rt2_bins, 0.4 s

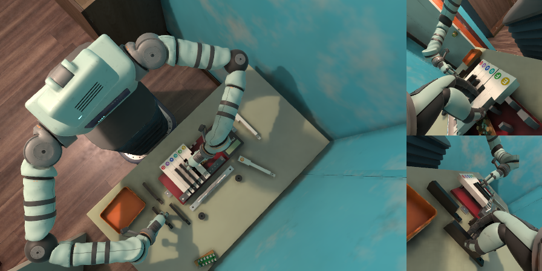R 522 -172 33, 0 5 -100, 0 100 5, 5, tips 13 29 104, 20 47 105, 5 47 106. L 454 82 54, 0 -11 -99, 0 99 -11, 22, tips 13 -22 104, 20 -57 105, 6 -57 105. Base. Camera 499 69 1208, -8 10 -99, 71 71 1

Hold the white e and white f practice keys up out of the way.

0 128 128 128 128 128 128 255 127 128 128 128 128 128 128 128 128 128 128 132 128 128 128 237 128 125 127 128 130 128 127 130 128 128 128 128
